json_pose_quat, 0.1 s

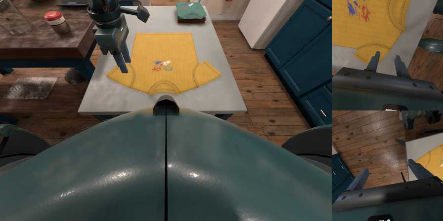R 294 -446 1121, 0 0 -100, 0 100 0, 110. L 411 138 908, 0 0 -100, -100 4 0, 42. Base. Head 0 62. Camera 94 0 1168, 47 0 -88, 0 -100 0
{"right": {"position": [0.294, -0.446, 1.121], "rotation": [0.000, 0.000, -1.000, 0.000], "gripper": 0.110}, "left": {"position": [0.411, 0.138, 0.908], "rotation": [0.001, 0.692, -0.722, 0.001], "gripper": 0.042}, "base": [0.000, 0.000, 0.000], "head": [0.000, 1.084]}

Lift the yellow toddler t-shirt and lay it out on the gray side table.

{"right": {"position": [0.293, -0.447, 1.121]}, "left": {"position": [0.410, 0.143, 0.902], "rotation": [-0.002, 0.711, -0.704, -0.002]}}
